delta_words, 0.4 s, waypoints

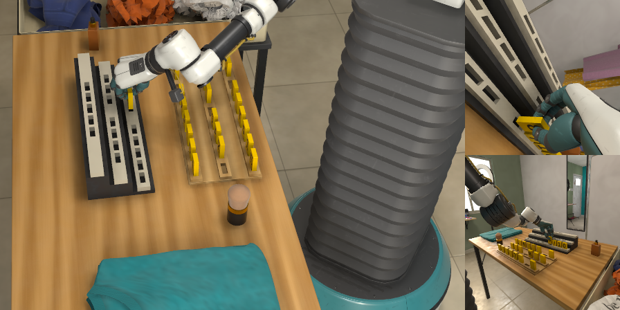R -174 1247 1435, -11 89 45, -97 -1 -22, 6, tips 15 36 124, 24 58 125, 6 57 125, -10 42 56, -22 42 51. Base. Camera 1322, 4 71 70, 100 -6 0

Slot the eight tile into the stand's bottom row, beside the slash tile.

R right 1 down 9 tipaway 0 close 6t500511496i499495498m500494497r500499501l500500500 B500500500
